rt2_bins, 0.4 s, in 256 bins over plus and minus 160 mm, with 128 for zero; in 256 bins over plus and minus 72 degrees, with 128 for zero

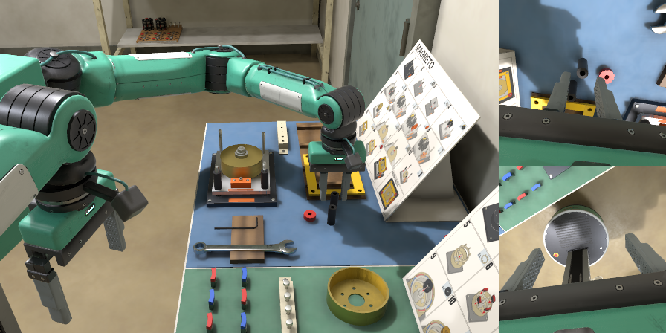R 403 -130 285, 0 0 -100, 0 -100 0, 110. L 617 392 69, 1 0 -100, -95 -31 -1, 33. Base. Camera 730 -471 731, -27 78 -57, 95 31 -2

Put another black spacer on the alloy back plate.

0 128 128 128 128 128 128 0 129 128 112 127 129 128 179 128 128 128
